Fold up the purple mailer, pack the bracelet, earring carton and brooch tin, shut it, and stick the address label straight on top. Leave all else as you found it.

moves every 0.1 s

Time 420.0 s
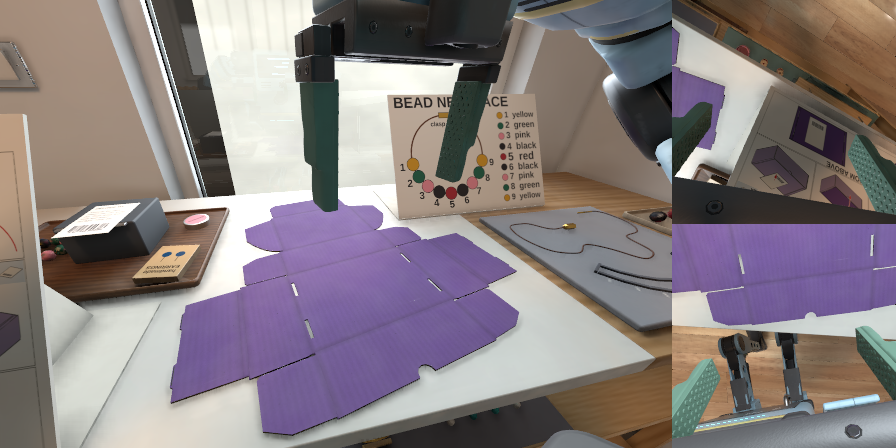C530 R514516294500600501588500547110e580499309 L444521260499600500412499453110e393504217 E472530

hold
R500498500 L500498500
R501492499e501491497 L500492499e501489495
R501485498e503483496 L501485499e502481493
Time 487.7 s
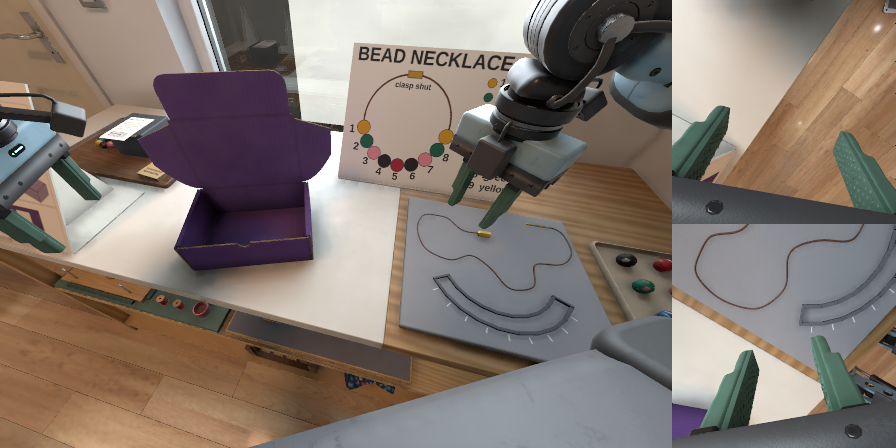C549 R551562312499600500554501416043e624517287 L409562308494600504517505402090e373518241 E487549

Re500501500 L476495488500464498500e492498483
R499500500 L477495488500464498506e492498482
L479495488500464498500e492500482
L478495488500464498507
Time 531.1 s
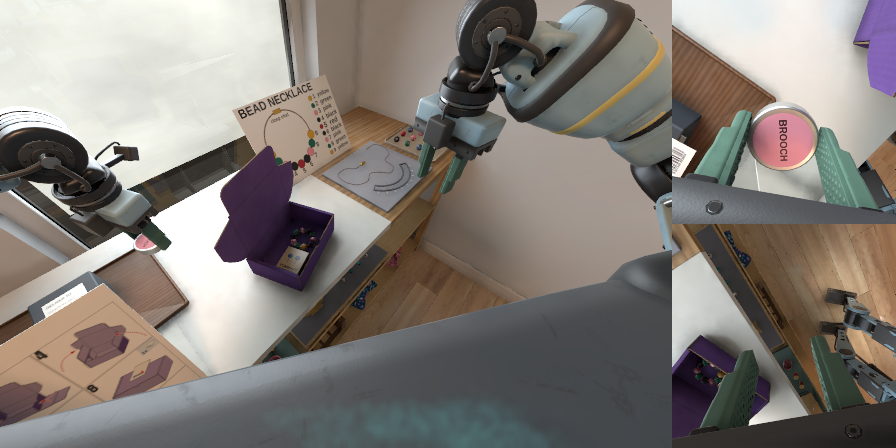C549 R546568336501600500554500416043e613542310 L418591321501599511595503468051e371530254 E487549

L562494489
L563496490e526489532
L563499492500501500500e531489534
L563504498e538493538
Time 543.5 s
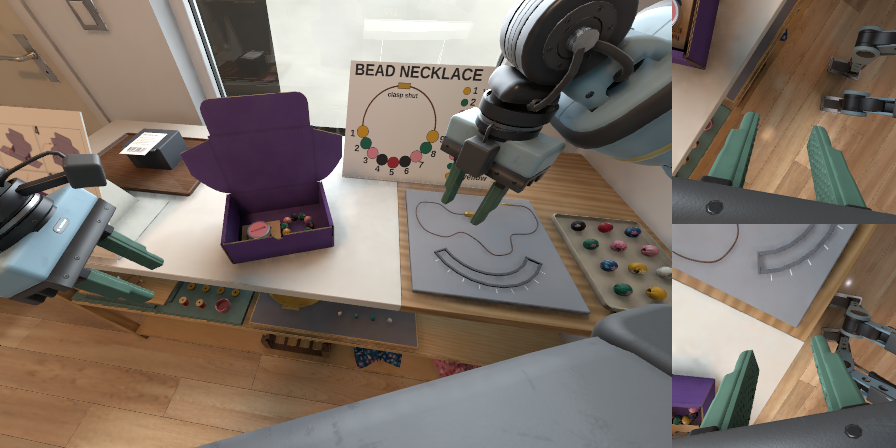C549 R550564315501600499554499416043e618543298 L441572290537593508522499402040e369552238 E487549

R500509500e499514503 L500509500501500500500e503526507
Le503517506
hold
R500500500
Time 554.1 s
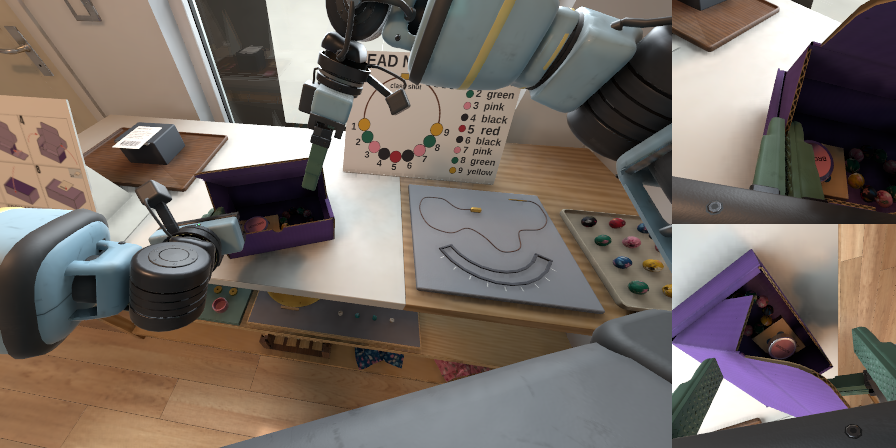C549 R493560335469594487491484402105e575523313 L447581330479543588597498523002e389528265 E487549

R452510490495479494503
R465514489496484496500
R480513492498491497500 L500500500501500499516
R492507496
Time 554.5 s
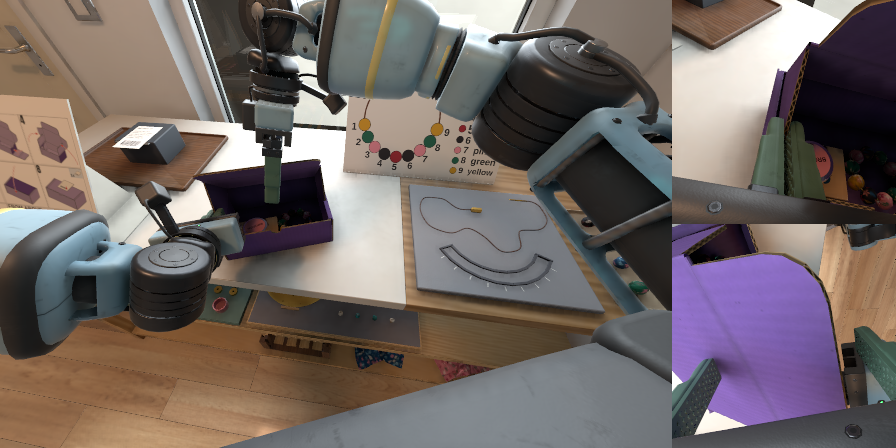C549 R475565331483595474516476404108e553525312 L447581329479543588597498524003e389528265 E487549

hold
hold
R501502499 L500497495500501500500
R501504498500500501500 L500492486500502500500
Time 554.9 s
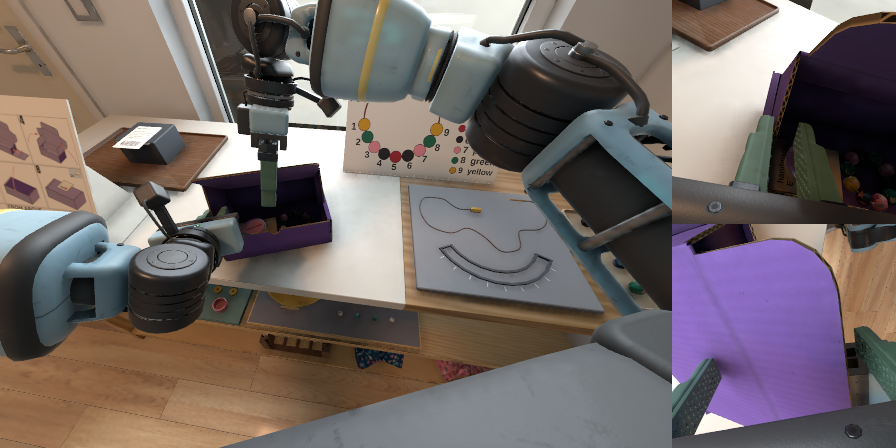C549 R474566330484595474518477404108e552526312 L447581329480542588597497523018e389528265 E487549

R501504498501500501500 L493490481500503500500
R501504497 L479492481e477492474
R501507496502500500500 L470497493494502498517
R501511494504500501500 L471500513483505494500
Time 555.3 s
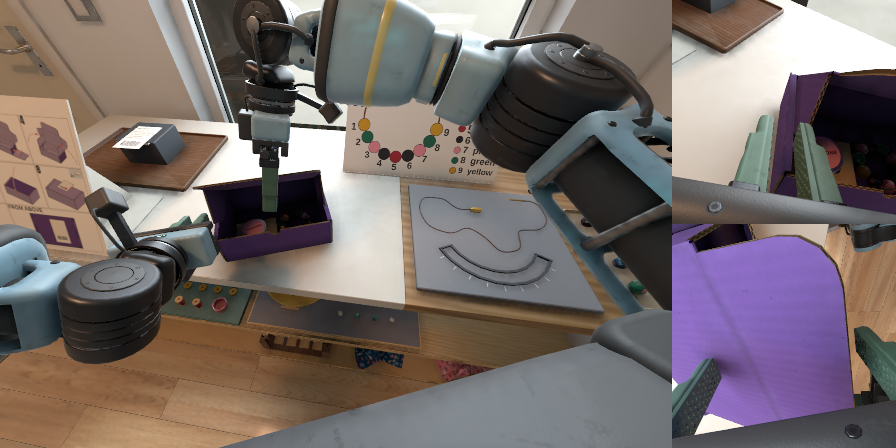C549 R474567329483595475518478404108e554526313 L442577322483543589598497520018e380525255 E487549

R502514493505500501500e513499502 L475501525477508490527
R502514493505500501500 L478500527477508489500
R502512494505501501500 L481500525478508490519e496490489
R502513493504500501500 L484501526479507490500e501503502
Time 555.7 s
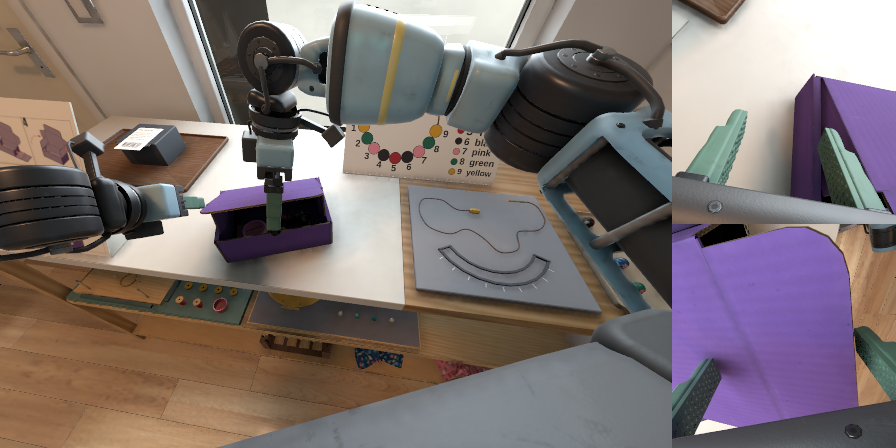C549 R474574326481597484518488402108e559527313 L430578334501572569599488511066e375520245 E487549

R502512495504500501500 L487499528479506490500e506511514
R501512496504500501500 L494501531479506491514e515513528
R501513496504500500500 L504504534481505493500
R501513496504500500500 L510505536483503495510
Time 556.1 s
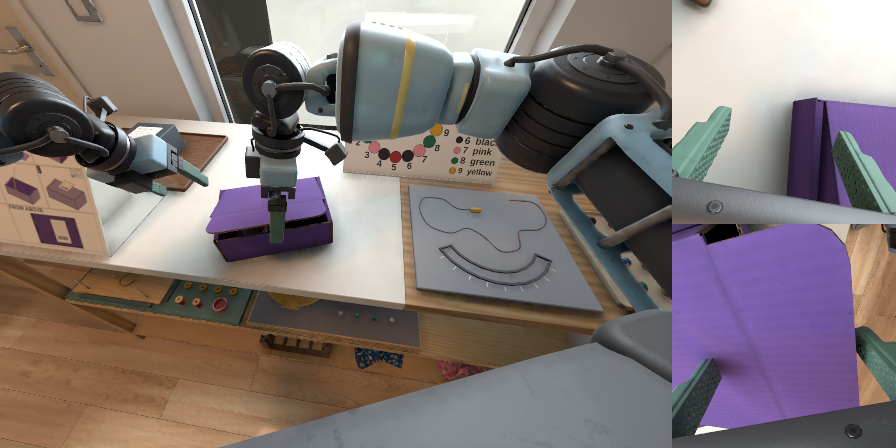C549 R475578324480598491519495402108e562528314 L427577347516588545597478508082e381524255 E487549

R501512496503500501500 L513505534486501496500
R501510497503500501500 L514505531488500497500
R501510497503500501500 L514505529489500498500
R501511497504500500500 L523507525491500499500
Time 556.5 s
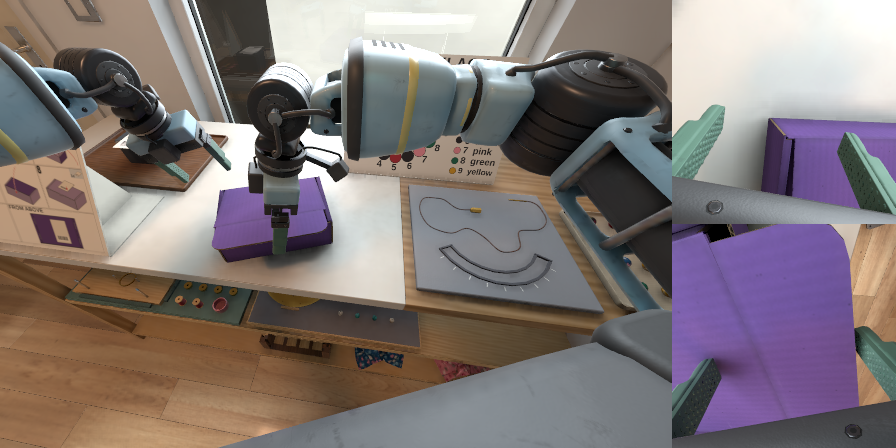C549 R475582323479598497519501402108e564529314 L432579359521593529596475511091e399528272 E487549

R501513498504500501500 L538511518492499499500
R500514498504500501500 L548514513493499499500
R500514499504500501500 L549514512493500499500
R500513499504500500500e500500500 L542517508494500499500
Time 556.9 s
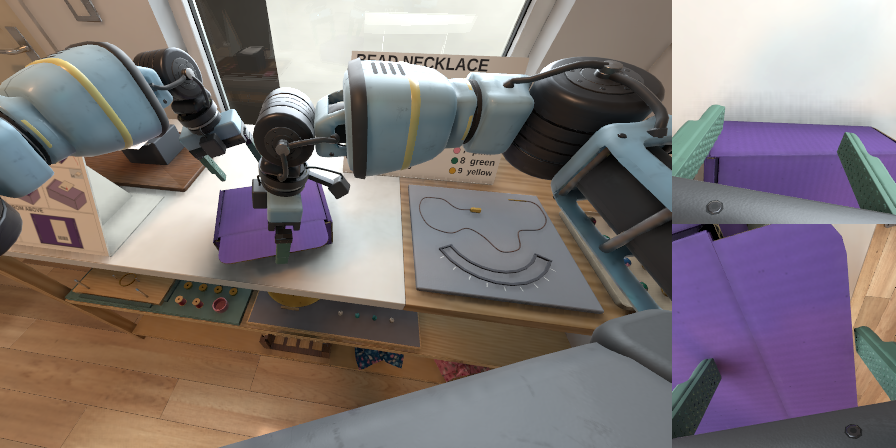C549 R475588322478597504519508402108e565530314 L451585367524596516595474514091e422533284 E487549

R500512500503500501500 L530523501496499500500
R500511500502500500500 L516524496498499500500
R500510500 L505515498499500500500
hold
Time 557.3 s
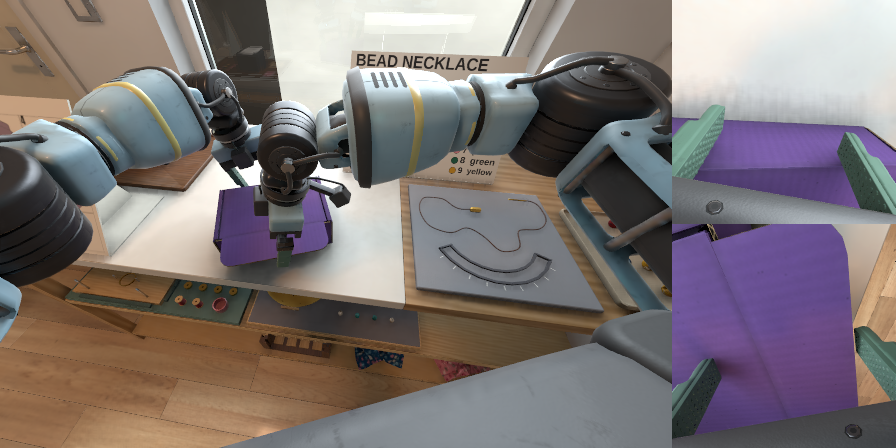C549 R475590322476597511518515403108e565529314 L460593367524596511595474516091e429538286 E487549

hold
hold
L500500501
hold
L500501501
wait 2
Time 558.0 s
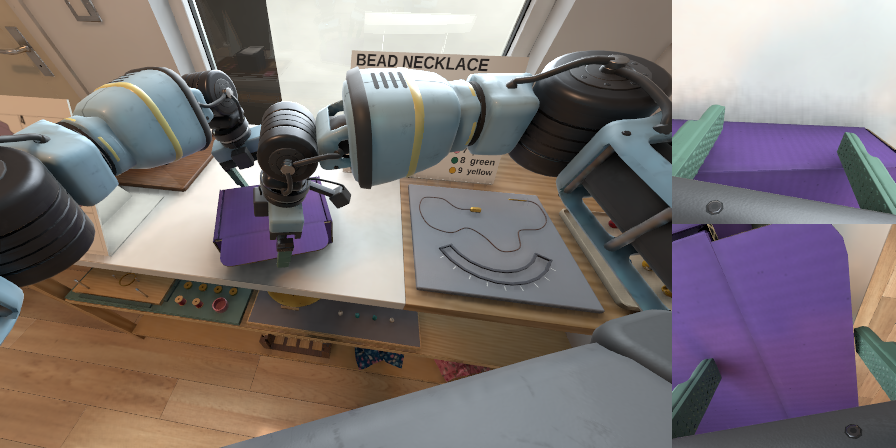C549 R475590322476597511518515403108e565529314 L460593367524596511595474516091e430538286 E487549

R500506503496499499500 L497501496500498500500
R499504506495498499500 L495502491500496500500
R498502509496498499500 L495501493
R498501508497498499500
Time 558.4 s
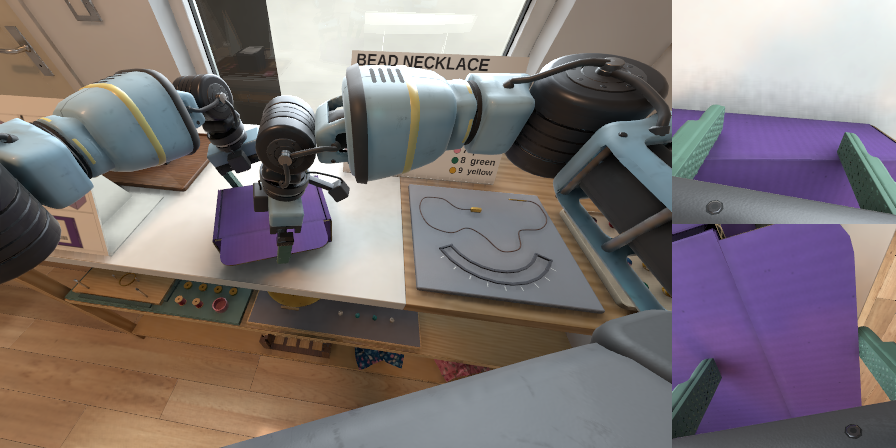C549 R475589324477597508521513403108e565529314 L459593365523596513595474520092e423536284 E487549

R500504508505498501500
R500508508513499503500 L502501498
R500510507517500504500
R499510508518500504500
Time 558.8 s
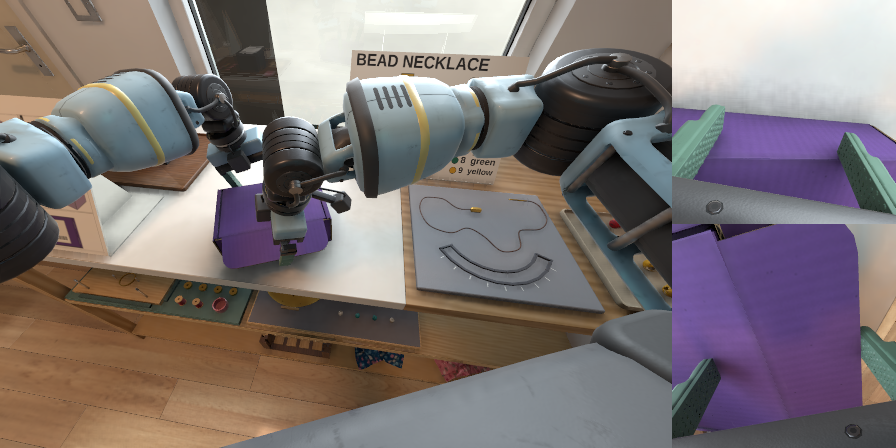C549 R474591325472593526521532407109e566528314 L459593365523596513594474521091e423536284 E487549

R499508510518500504500
R499504512517500503500e498495500 L502501497
R498495515512500502500
R497485518506501501490
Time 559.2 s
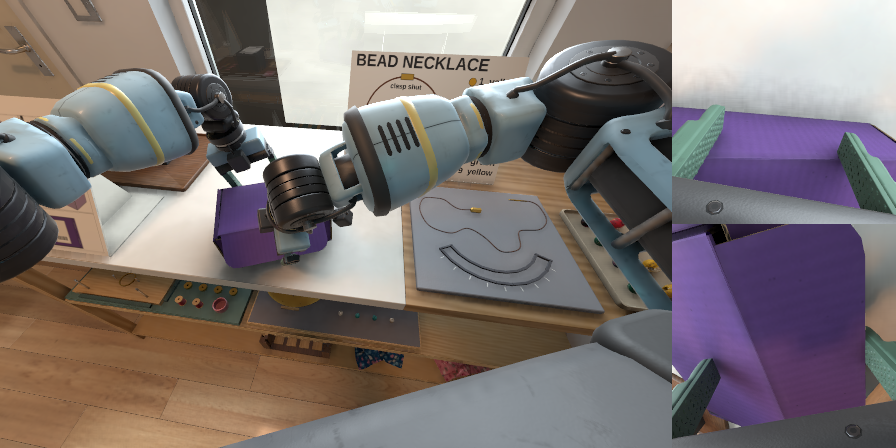C549 R474592328469585543520550415109e565527314 L458593365523596514594474521092e422536284 E487549

R497477519498501500500
R498476519491501498490
R497481523489501498490
R496490524491501498490
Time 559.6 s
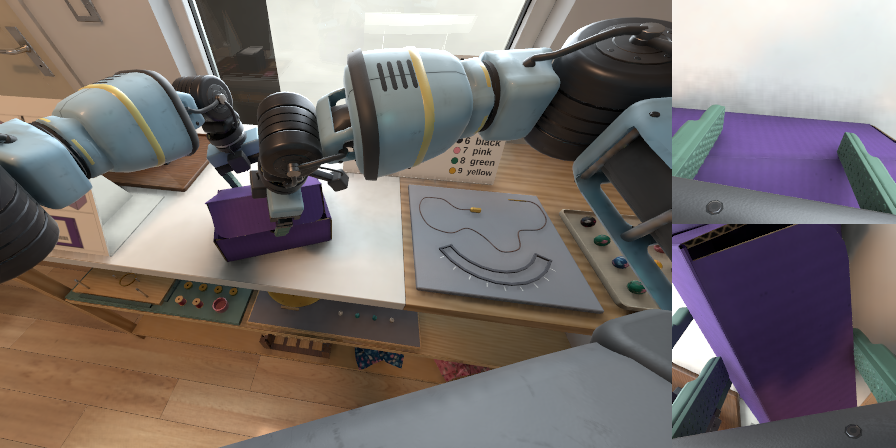C549 R472581335470588536520543412092e566523313 L458593365523596514594474521091e423536284 E487549

R498498517494501499490
hold
hold
hold
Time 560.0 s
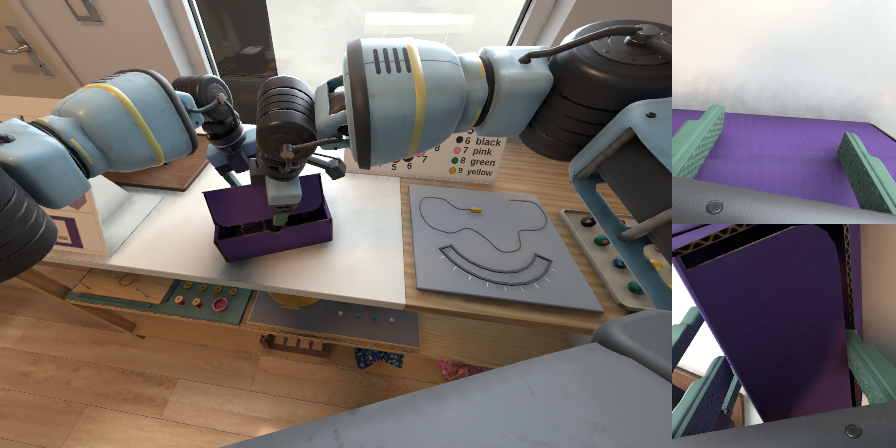C549 R472581338470589534520541411086e565523313 L459593365524596513594474521092e422536284 E487549

R500505502491500497495
R499507502486498496490
R499512498485498496500
R500517492485498496500
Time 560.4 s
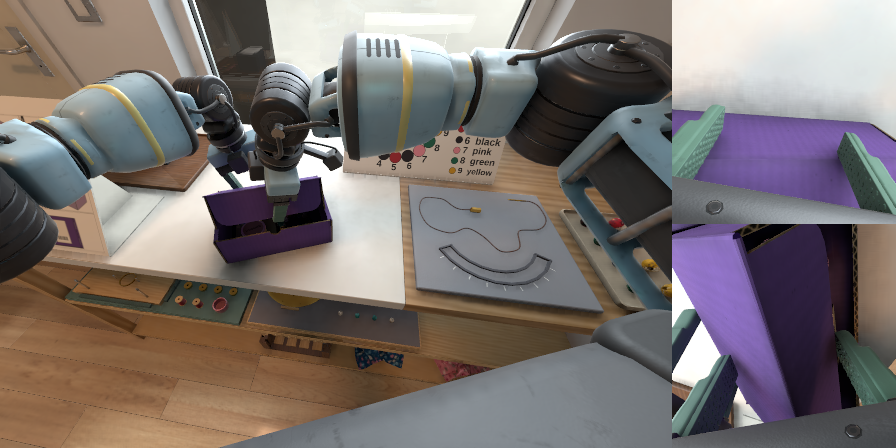C549 R471582338473594523524529407078e562525313 L459593364524596513595474520091e422536284 E487549

R500514492484499497500
R501510493483500497500 L500499501500500500500
R503506489485500497500 L496495504501498500500
R504505484487500496500 L492490508503497501500
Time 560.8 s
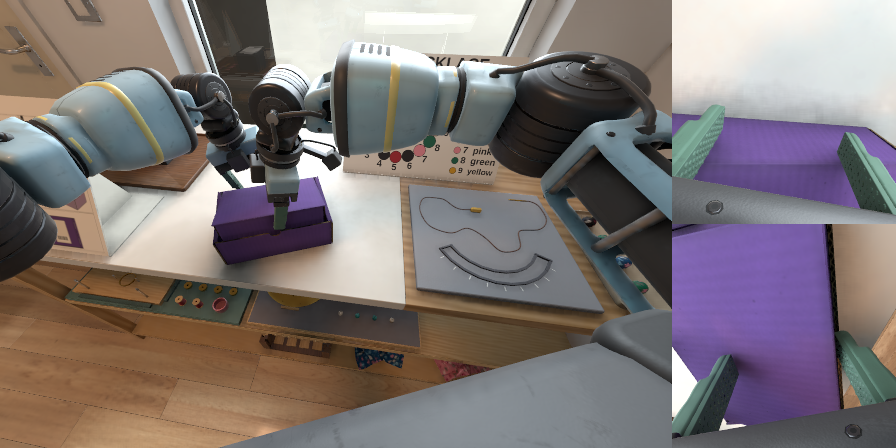C549 R472584334477597505525511404078e560529314 L458592365523596514594474521091e422536284 E487549

R503505486487500496500 L492486510505498501500
R501507492486500497500 L494484507506499501474
R500508497489500498500 L487480495
R500508499494500498500 L483482487500500500500
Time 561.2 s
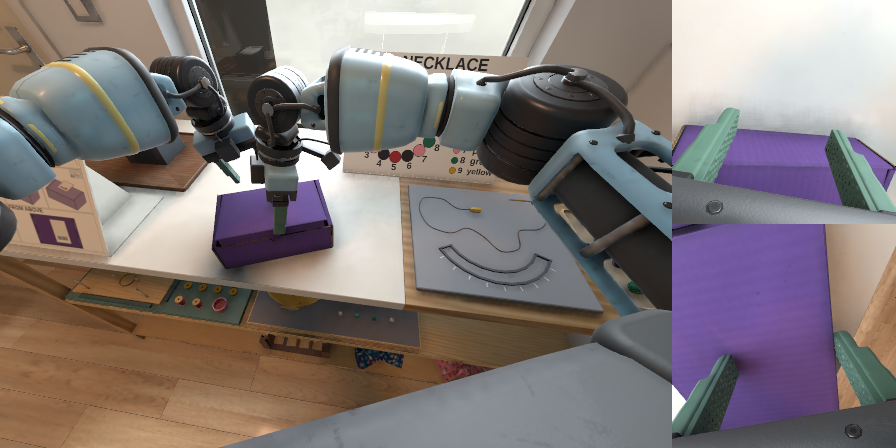C549 R472586332480598492525497403078e557531314 L453584365522596520594474521065e417532282 E487549

L488490491
hold
L501501501
hold
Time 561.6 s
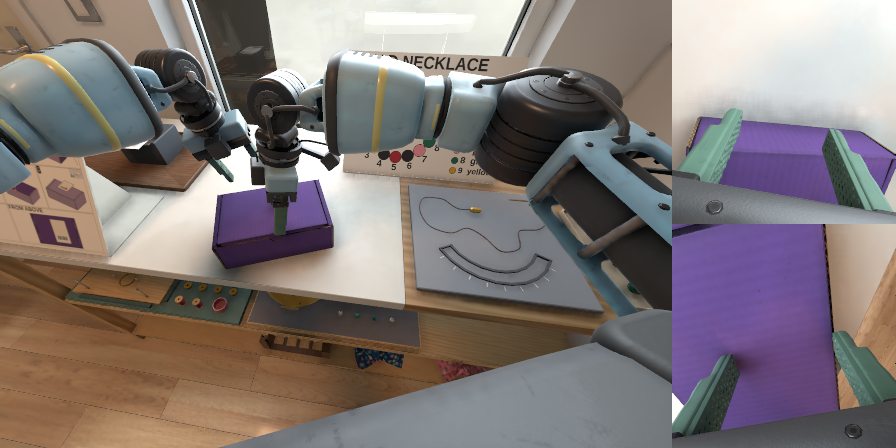C549 R473587332481598491525496403076e557532314 L452583364522596519594474521065e414530281 E487549

hold
hold
R500500500500500500500
hold
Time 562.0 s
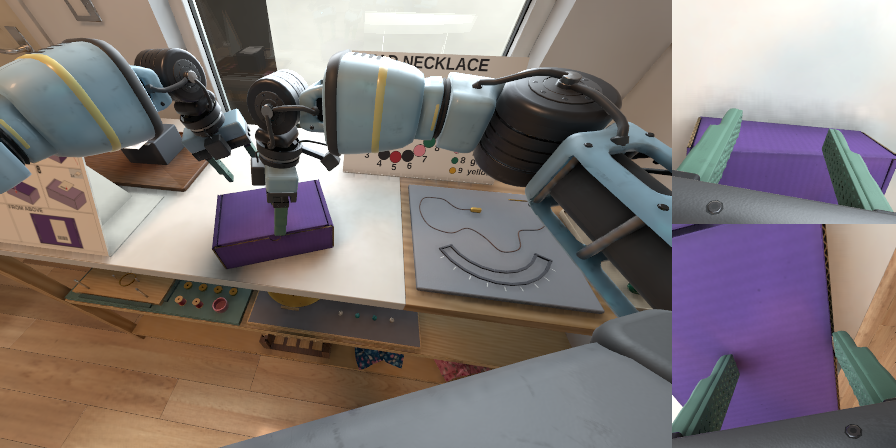C549 R473587332481598491525496403076e557532314 L452583364522596519594474521065e414530281 E487549

hold
hold
hold
R500503499498500500500 L487487487498500500474
R500505499497500499500 L477477475497500499500
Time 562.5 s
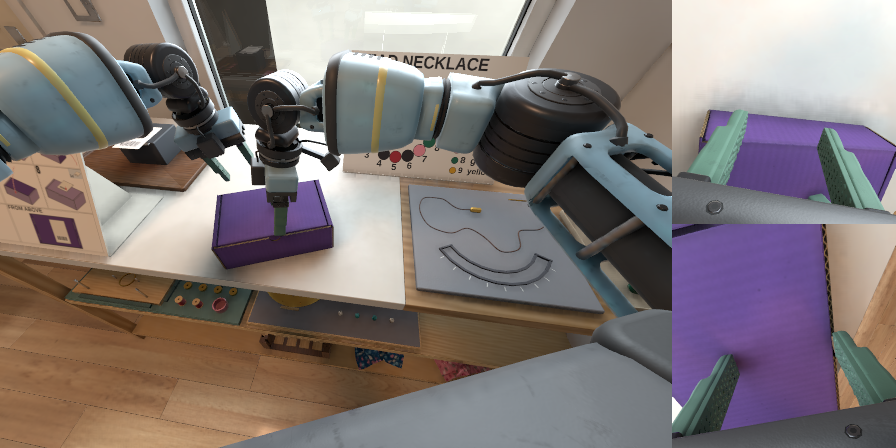C549 R473587332481598489525494403076e557532314 L448579360522596518594474522050e411529279 E487549

R500505499498500499500 L481481480498500499500
L493494492
hold
hold
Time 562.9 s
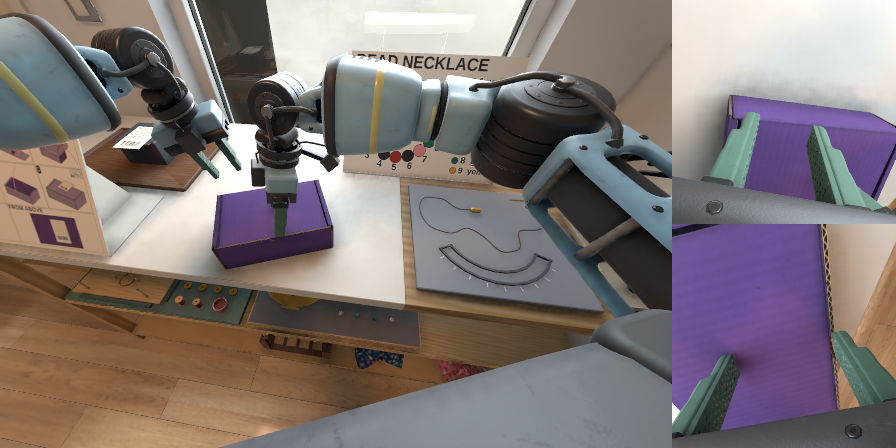C549 R472588331481598489525494403076e556533314 L445576357523596517594474522039e405526276 E487549

hold
hold
hold
R502487503501501501500 L491496477499502501500
R504473508503502503494 L483491453498503502500
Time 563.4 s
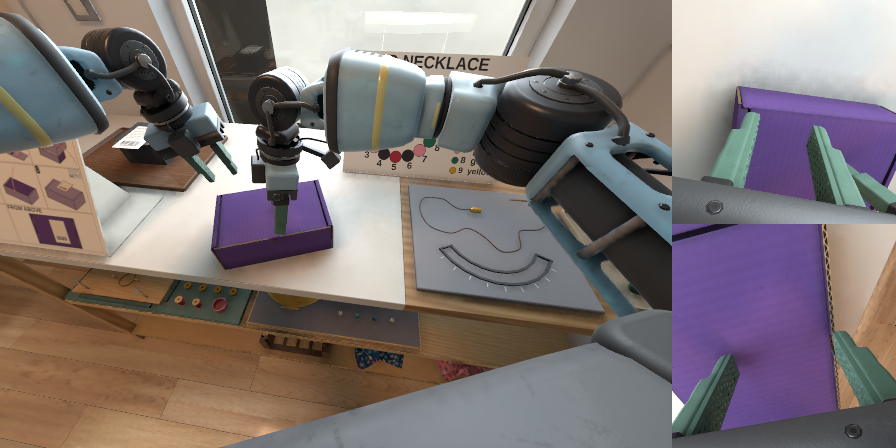C549 R473586332481598489525494403076e557532313 L444576353522596515595475521039e402525273 E487549

R507472517507505508500 L478487441497504502500
R511484526512507512493 L480488441497505502500
R516492536516509515500 L480489442497505502500
R517493540518510518493 L480489443497504502500e467492459
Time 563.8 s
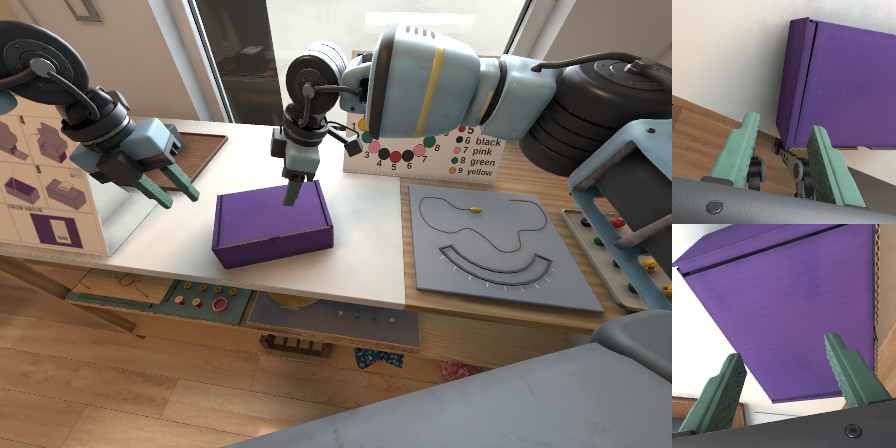C549 R477578343465593508515514402064e570529314 L436571328520597511596478515039e383521257 E487549

R518492541519511519500 L479488441496504502500e471494459
R519491541519511519494 L480488441496505502500e473496457
R519491541519511519500 L480488441496505502500
R519491541519511519493 L481490446497504502500
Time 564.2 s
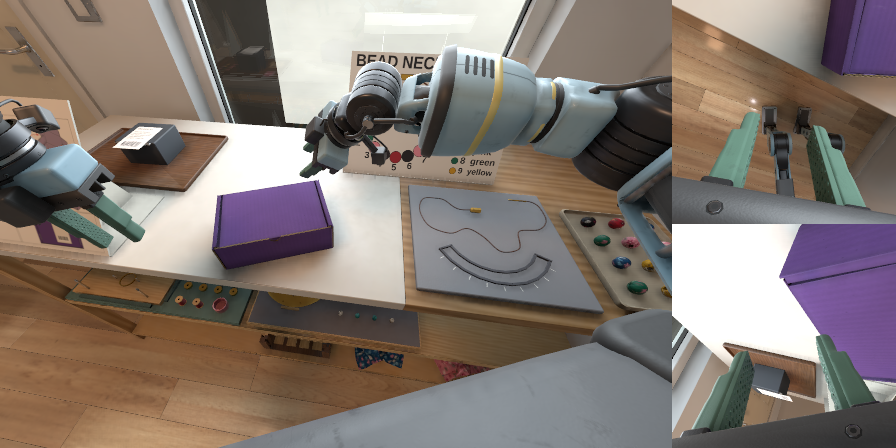C549 R486573363443570543488544411045e588533312 L426566301517598505598482509039e372519239 E487549

R520490540519510518500 L488494466
R519489537518509517500 L496497487498501500500
R513494523512506511500
R505499509
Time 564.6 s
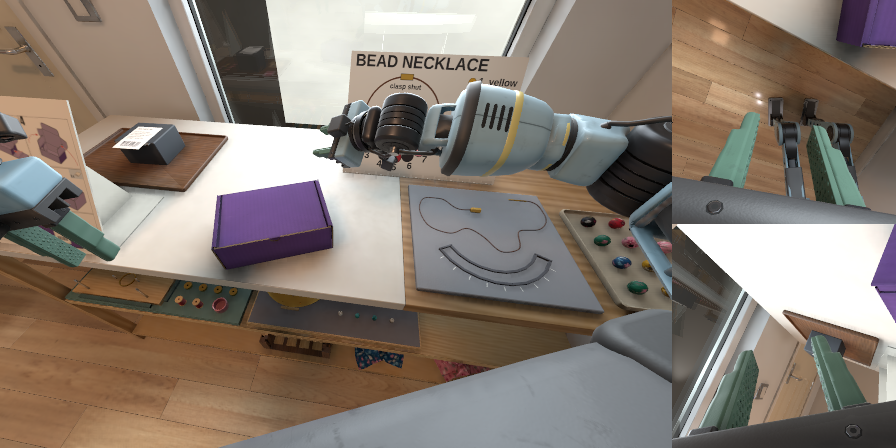C549 R493570375437547562468557424044e597542309 L424565295517598504598483508039e368520232 E487549

hold
hold
hold
hold
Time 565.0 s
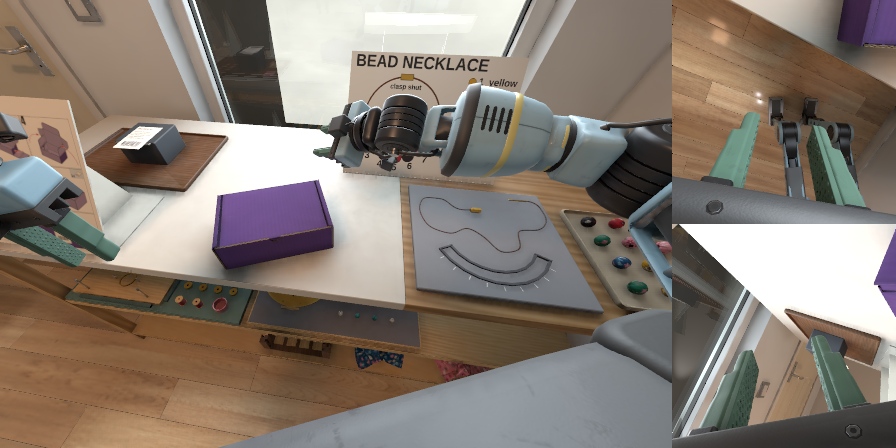C549 R493570375437547562468557424044e598543309 L424565295517598503598483508039e369520232 E487549

hold
R499500501 L499500499
hold
hold
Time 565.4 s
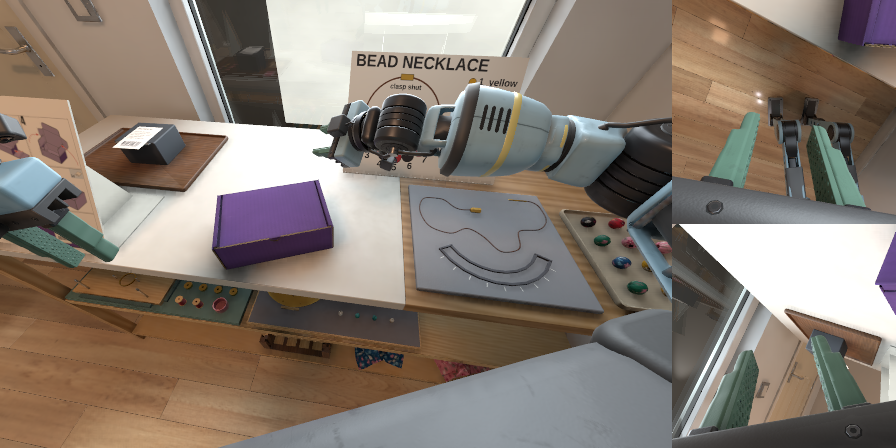C549 R493570376437547562468557424044e598543309 L424565295517598503598483508039e368520232 E487549

R501500500
hold
B502502502
B508506508
